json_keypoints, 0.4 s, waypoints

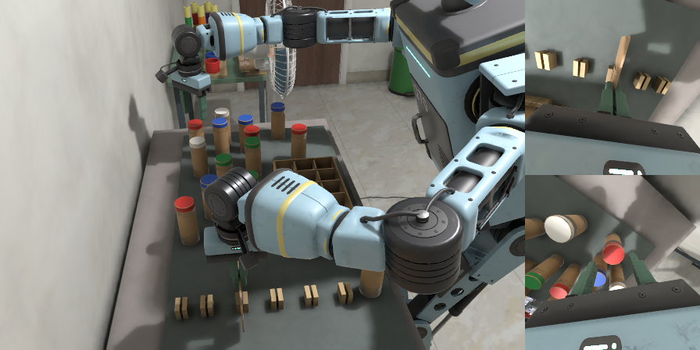R 681 -246 161, 1 0 -100, 76 -65 1, 58. L 535 324 92, 0 0 -100, 100 8 0, 2. Base. Camera 475 909 752, 1 -81 -58, -100 1 -3
{"right": {"points": [679.6, -245.4, 281.1, 651.1, -220.6, 160.7, 710.4, -271.0, 161.4]}, "left": {"points": [535.5, 324.1, 212.0, 546.5, 325.0, 92.0, 524.4, 323.2, 92.0]}, "base": [0.0, 0.0, 0.000]}

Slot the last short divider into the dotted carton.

{"right": {"points": [679.5, -245.6, 281.2, 650.9, -220.7, 160.8, 710.3, -271.1, 161.5]}, "left": {"points": [515.8, 302.6, 291.0, 526.0, 300.0, 171.0, 506.3, 304.4, 171.0]}}
